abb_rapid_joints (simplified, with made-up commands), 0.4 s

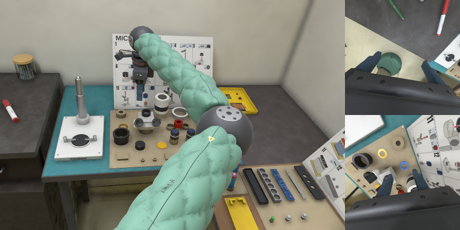R joints 93 31 -91 64 92 -90 -59, 1004 -255 117, 0 0 -100, 100 3 0, 53. L joints 90 53 -71 117 -82 106 -85, 671 238 255, 0 0 -100, 50 -87 0, 110. Torso joints 559. Camera 117 -381 680, 81 0 -59, 7 -99 10
T_ROB_R: MoveAbsJ [92.6,31.4,-91.5,63.9,91.7,-90.4,-59.4], v10, fine, tool0;
T_ROB_R: g_MoveTo 52.5;
T_ROB_L: MoveAbsJ [90.3,53.1,-71.2,116.8,-81.6,106.5,-85.4], v10, fine, tool0;
T_ROB_L: g_MoveTo 110.0;
Set_torso [559.2];

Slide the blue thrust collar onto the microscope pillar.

T_ROB_R: MoveAbsJ [89.0,31.2,-92.4,62.1,90.4,-86.7,-72.5], v200, fine, tool0;
T_ROB_L: MoveAbsJ [90.1,53.2,-71.3,116.9,-81.8,106.3,-85.4], v10, fine, tool0;
Set_torso [562.3];
